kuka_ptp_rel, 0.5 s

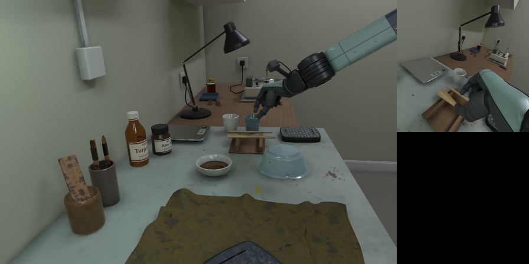R joints 52 49 70 114 -129 39 130, 612 31 132, 39 30 -87, 87 -43 25, 11, tips 15 28 124, 15 65 125, 7 44 74, -10 40 66, -21 39 59. Camera -38 663 384, 80 -49 -33, -54 -84 -6

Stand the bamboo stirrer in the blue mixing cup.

PTP_REL {A1 4.01, A2 5.72, A3 -3.33, A4 -5.41, A5 6.98, A6 -1.61, A7 2.87}
GRIP(11.1)
